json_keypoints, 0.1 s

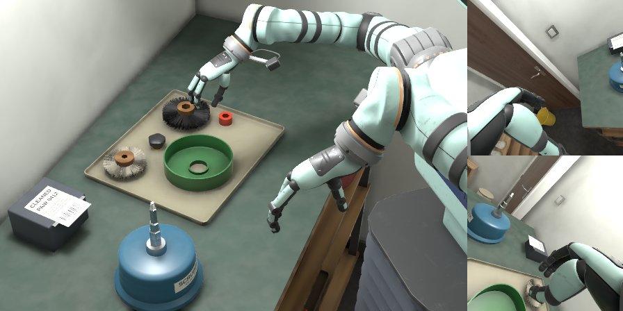R 389 -452 213, 24 5 -97, 95 18 24, 26, tips 13 20 104, 18 59 105, 4 59 105. L 408 134 444, 0 0 -100, -100 0 0, 81, tips 13 10 103, 18 -89 104, 3 -90 105. Base. Camera 721 784 1147, -23 -73 -64, -95 30 0
{"right": {"points": [360.2, -458.3, 329.5, 367.0, -456.2, 207.5, 410.6, -448.1, 218.7], "thumb": [12.9, 20.4, 104.4], "index": [17.7, 58.7, 104.9], "middle": [3.5, 58.6, 105.1]}, "left": {"points": [407.8, 134.1, 563.6, 357.6, 134.1, 443.6, 458.2, 134.1, 443.7], "thumb": [12.7, 10.3, 103.3], "index": [17.8, -89.0, 104.3], "middle": [3.5, -89.5, 105.2]}, "base": [0.0, 0.0, 0.000]}

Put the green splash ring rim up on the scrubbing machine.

{"right": {"points": [332.4, -479.4, 288.1, 341.5, -476.9, 166.4, 384.7, -468.1, 178.3], "thumb": [12.9, 20.6, 104.3], "middle": [3.5, 59.0, 105.1]}, "left": {"points": [407.8, 133.8, 563.8, 357.6, 133.8, 443.8, 458.2, 133.8, 443.9]}, "base": [0.1, 0.0, 0.000]}
